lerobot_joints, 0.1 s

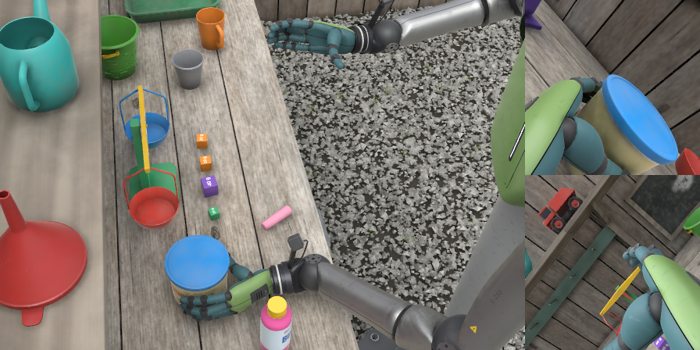R joints -21 57 -4 117 38 15 100, 475 -263 315, 42 91 7, 90 -42 11, 96, tips 15 -36 106, 21 130 107, 4 130 108, -13 131 105, -31 124 84. L joints 15 13 -47 68 104 57 14, 616 140 55, 94 -32 -14, -33 -94 -4, 96, tips 15 23 117, 21 -115 119, 4 -115 121, -13 -116 116, -28 -112 96. Camera 418 798 1129, 8 -66 -75, -99 -14 1
{"right_j1.pos": -20.9, "right_j2.pos": 57.2, "right_j3.pos": -4.3, "right_j4.pos": 117.0, "right_j5.pos": 37.8, "right_j6.pos": 15.2, "right_j7.pos": 99.5, "right_grip.pos": 100, "right_thumb_x.pos": 15.5, "right_thumb_y.pos": -36.5, "right_thumb_z.pos": 106.5, "right_index_x.pos": 21.1, "right_index_y.pos": 129.6, "right_index_z.pos": 106.8, "right_middle_x.pos": 3.8, "right_middle_y.pos": 130.2, "right_middle_z.pos": 108.5, "right_ring_x.pos": -12.7, "right_ring_y.pos": 130.9, "right_ring_z.pos": 104.6, "right_little_x.pos": -30.5, "right_little_y.pos": 124.2, "right_little_z.pos": 84.4, "left_j1.pos": 15.2, "left_j2.pos": 12.6, "left_j3.pos": -47.2, "left_j4.pos": 67.7, "left_j5.pos": 103.8, "left_j6.pos": 56.5, "left_j7.pos": 13.8, "left_grip.pos": 100, "left_thumb_x.pos": 14.9, "left_thumb_y.pos": 22.6, "left_thumb_z.pos": 117.4, "left_index_x.pos": 20.9, "left_index_y.pos": -115.1, "left_index_z.pos": 119.0, "left_middle_x.pos": 3.9, "left_middle_y.pos": -115.4, "left_middle_z.pos": 120.6, "left_ring_x.pos": -12.6, "left_ring_y.pos": -116.4, "left_ring_z.pos": 116.4, "left_little_x.pos": -28.0, "left_little_y.pos": -112.5, "left_little_z.pos": 96.4}

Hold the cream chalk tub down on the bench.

{"right_j1.pos": -20.9, "right_j2.pos": 57.2, "right_j3.pos": -4.3, "right_j4.pos": 117.0, "right_j5.pos": 37.8, "right_j6.pos": 15.2, "right_j7.pos": 99.6, "right_grip.pos": 100, "right_thumb_x.pos": 14.6, "right_thumb_y.pos": -36.7, "right_thumb_z.pos": 106.4, "right_index_x.pos": 21.0, "right_index_y.pos": 129.6, "right_index_z.pos": 106.8, "right_middle_x.pos": 3.9, "right_middle_y.pos": 130.2, "right_middle_z.pos": 108.4, "right_ring_x.pos": -12.6, "right_ring_y.pos": 130.6, "right_ring_z.pos": 105.0, "right_little_x.pos": -30.9, "right_little_y.pos": 125.1, "right_little_z.pos": 83.2, "left_j1.pos": 15.8, "left_j2.pos": 12.0, "left_j3.pos": -47.0, "left_j4.pos": 66.8, "left_j5.pos": 103.9, "left_j6.pos": 56.2, "left_j7.pos": 13.7, "left_grip.pos": 100, "left_thumb_x.pos": 14.9, "left_thumb_y.pos": 21.6, "left_thumb_z.pos": 118.4, "left_index_x.pos": 20.9, "left_index_y.pos": -112.9, "left_index_z.pos": 120.3, "left_middle_x.pos": 3.9, "left_middle_y.pos": -113.1, "left_middle_z.pos": 121.1, "left_ring_x.pos": -12.6, "left_ring_y.pos": -113.6, "left_ring_z.pos": 117.6, "left_little_x.pos": -28.1, "left_little_y.pos": -110.6, "left_little_z.pos": 97.6}
